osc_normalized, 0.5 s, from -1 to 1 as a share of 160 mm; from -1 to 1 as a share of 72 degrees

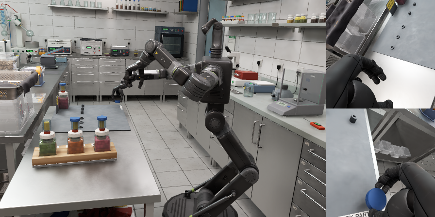R 676 -299 53, 0 1 -100, 97 -23 -1, 36, tips 15 20 124, 24 72 125, 6 72 125, -10 43 56, -22 42 51. L 404 341 303, 0 0 -100, -97 24 0, 37, tips 15 -21 125, 24 -73 125, 7 -73 125, -10 -40 66, -21 -39 59. Base. Camera 86 1770 585, 11 -96 -26, -99 -13 5

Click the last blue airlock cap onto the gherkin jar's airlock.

[0.012, -0.004, 0.173, 0.000, 0.000, 0.000, 0.55, 0.000, 0.000, 0.000, 0.000, 0.000, 0.000, 0.000, 0.000, 0.000, 0.000, 0.000, 0.000, 0.000, 0.000, 0.000, 0.000, -0.002, 0.001, 0.000, 0.000, 0.000, 0.22, 0.000, 0.000, 0.000, 0.000, 0.000, 0.000, 0.000, 0.000, 0.000, 0.000, 0.000, 0.000, 0.000, 0.000, 0.000, 0.000, 0.000, 0.000]
